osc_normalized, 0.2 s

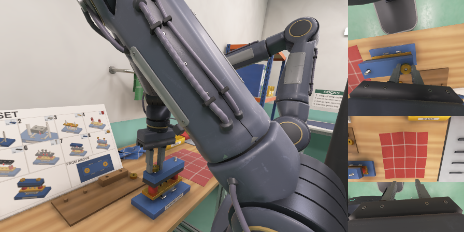R 369 -331 241, 0 1 -100, 0 -100 -1, 50. L 388 29 135, 0 0 -100, 31 95 0, 27. Base. Camera 87 443 406, 50 -84 -20, -84 -53 9

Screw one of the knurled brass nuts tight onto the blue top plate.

[0.000, 0.000, 0.000, 0.000, 0.000, 0.000, 0.09, -0.001, 0.002, -0.002, 0.001, 0.000, -0.466, 0.57, 0.000, 0.000, 0.000]
